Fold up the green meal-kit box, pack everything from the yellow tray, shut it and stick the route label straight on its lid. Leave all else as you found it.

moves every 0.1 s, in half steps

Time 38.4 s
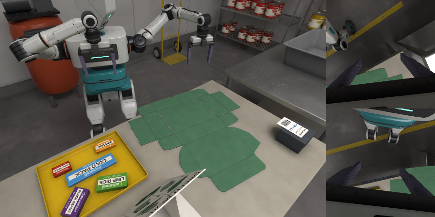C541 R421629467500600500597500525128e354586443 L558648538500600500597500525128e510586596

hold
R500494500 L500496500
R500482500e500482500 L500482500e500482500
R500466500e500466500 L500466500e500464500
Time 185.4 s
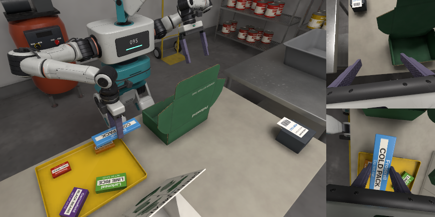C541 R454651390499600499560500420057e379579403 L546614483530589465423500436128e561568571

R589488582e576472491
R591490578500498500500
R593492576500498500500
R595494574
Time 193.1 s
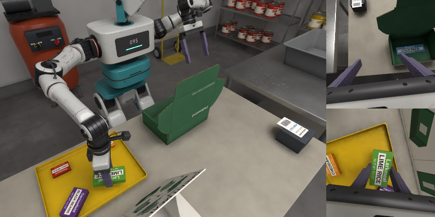C541 R450667345500600500519500402057e398589398 L546614483530589465423500436128e561568571

R513422550500494500500
R521432578500490500500e466456511
R524466602502488500500e464466511
R526482614502486500500
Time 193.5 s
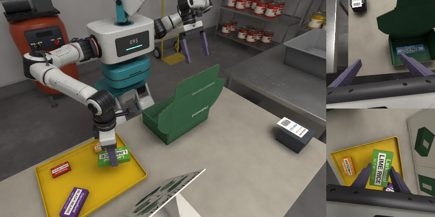C541 R455654361500600499526499403057e390580400 L546614483530589465423500436128e561568571

R530484617502484500500
R536484613502486500500
R540486611502486500500
R550486609502484500500e532478503
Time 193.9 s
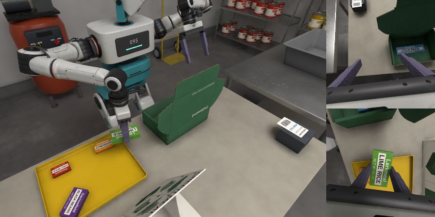C541 R462651386500600499536499407057e389577401 L546614483530589465423500436128e561568571

R558488603502486500500e552474503
R568492597502486500500e568478503
R576494591502486500500e580478507
R584496584502488500500
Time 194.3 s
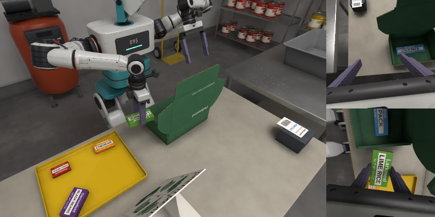C541 R477649408499600499546500411057e403571402 L546614483530589465423500436128e561568571

R591498578502488498500
R593500572500488498500
R597500568500490498500
R599500566500490498500
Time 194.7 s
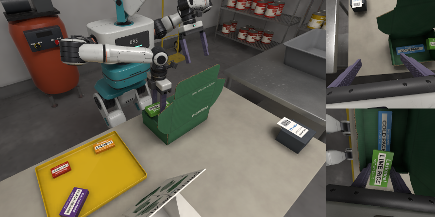C541 R495649423499600499553500415057e426570407 L546614483530589465423500436128e561568571

R597502566500488498500e599504548
R597502566500488498500e595508556
R597504564500490498500e591514562
R587518556500490498500
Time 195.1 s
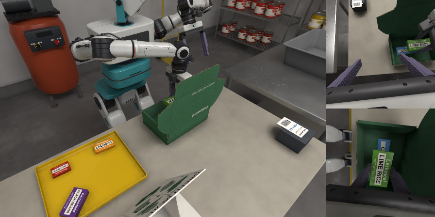C541 R519649439499600500561501421057e448573420 L546614483530589465423500436128e561568571

R569538545500492498500
R540562525
R514578504
R500582496
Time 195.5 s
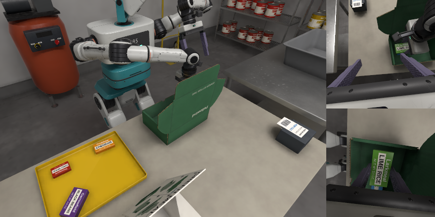C541 R529662446499600500564501423057e458581427 L546614483530589465423500436128e561568571

R498578498
R500560498
R500536498
R500516500
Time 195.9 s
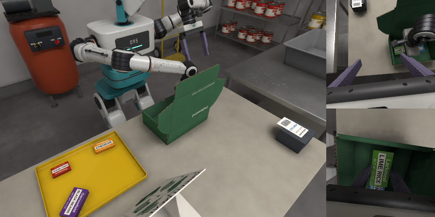C541 R529675446499600500564500423057e460588426 L546614483530589465423500436128e561568571

R500504500500498500500
hold
R498504500
R498504500500500500515
hold
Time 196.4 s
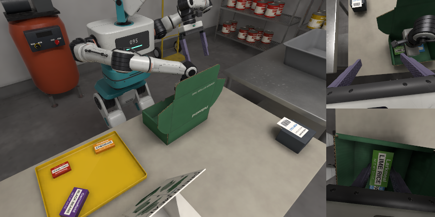C541 R529676446500600500564500423057e460588426 L546614483530589465423500436128e561568571

hold
hold
R500492500
R500444500
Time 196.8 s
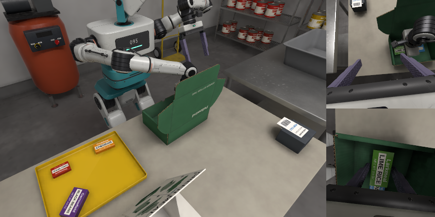C541 R529676446500600500564500423072e460588426 L546614483530589465423500436128e561568571

R498394498
R482382488500498500500
R460398473498494502505
R431438453498488504500e437452459
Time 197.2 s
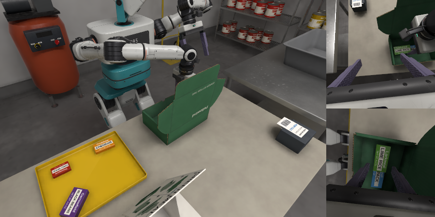C541 R526655444500600499565499424072e453576423 L546614483530589465423500436128e561568571

R403478434498484504503e415468440
R391496426498484504500
R391500424498484504503
R391500424498484506500
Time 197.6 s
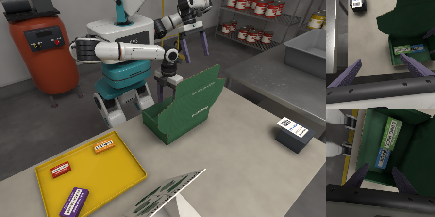C541 R502649427499600497574499433075e432571410 L546614483530589465423500436128e561568572

R389500424498484506503
R391500422496482506500e393500470
R395502418496482504504e394504480
R402504414498484504500e396516484
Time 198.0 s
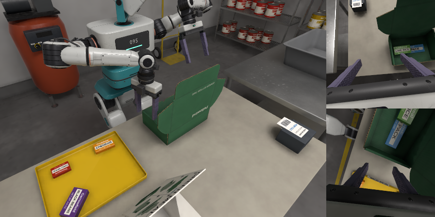C541 R479649410497600494583499444079e407571402 L546614483530589465423500436128e561568572

R406508408496484506500e406520490
R410510402496484506500e416522496
R416512398496484504500e424522503
R424514395496486504500
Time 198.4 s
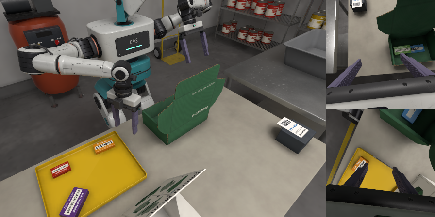C541 R459651389496600491589500455079e387576401 L546614483530589465423500436128e561568572

R430516391496486504503
R434518387496486502500
R436520387494486502504
R438518387494486502500
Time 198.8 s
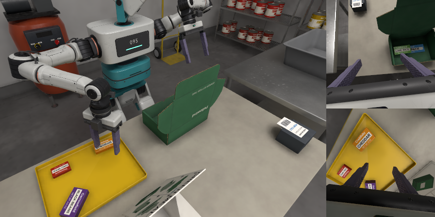C541 R443654364496599488594500465080e377583402 L546613483530589465423500436128e561568572

R438518385496486502505e498510498
R440518383494484502500
R440518385494484502500
R440518385494486502500
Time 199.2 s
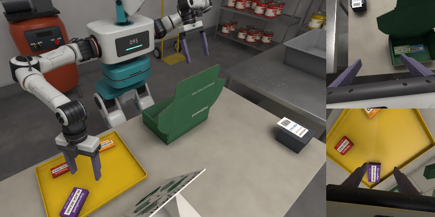C541 R429658339496599486597500476085e379586401 L546613483530589465423500436128e561568572

R444518393494488502500
R467510433494492502500
R492502478
hold
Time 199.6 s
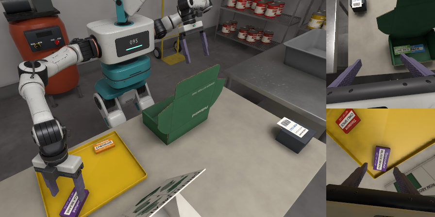C541 R421661324497599483598500483085e384589399 L546614483530589465423500436128e561568571

hold
hold
hold
R500530502500500500486
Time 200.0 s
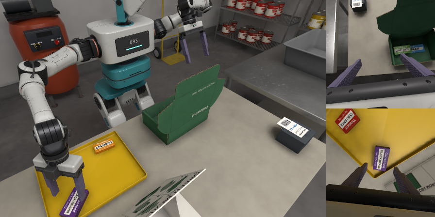C541 R421661324496598482598501482085e384589399 L546614483530589465423500436128e561568571

R498560504500500500485
R498562502
R500548500
R500542500
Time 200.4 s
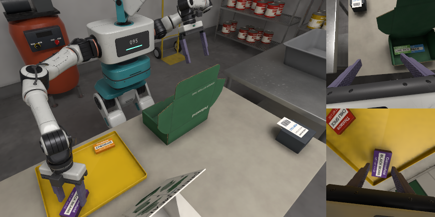C541 R421673324496598483598501482070e384594399 L546614483530589465423500436128e561568571

R500538500
R500524500
hold
hold
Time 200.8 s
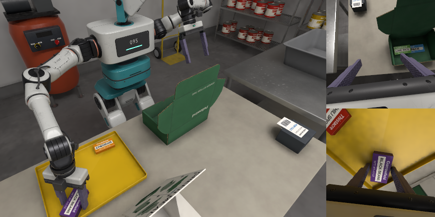C541 R421679324496598483598501482070e385596398 L546614483530589465423500436128e561568571

R500498500500498500460
R500500500500500500460
R500500500500500500460
hold
